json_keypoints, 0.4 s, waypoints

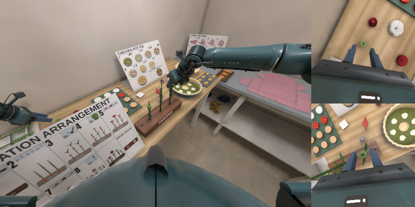R 577 -88 201, 43 25 -86, 51 -86 0, 40. L 448 591 70, 43 -25 -87, -50 -87 0, 40. Base. Head 0 46. Camera 110 0 534, 70 0 -72, 0 -100 0
{"right": {"points": [524.8, -118.4, 304.6, 561.7, -62.1, 200.9, 592.1, -113.9, 201.0]}, "left": {"points": [396.5, 621.2, 173.8, 432.7, 565.3, 69.6, 463.1, 617.7, 69.6]}, "base": [0.0, 0.0, 0.000], "head": [0.001, 0.801]}

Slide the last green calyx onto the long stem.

{"right": {"points": [507.8, -126.9, 326.0, 542.3, -68.4, 222.2, 575.7, -121.9, 222.3]}, "left": {"points": [400.0, 627.6, 173.8, 430.6, 568.4, 69.6, 465.9, 617.5, 69.6]}, "base": [-0.2, 0.0, 0.000]}
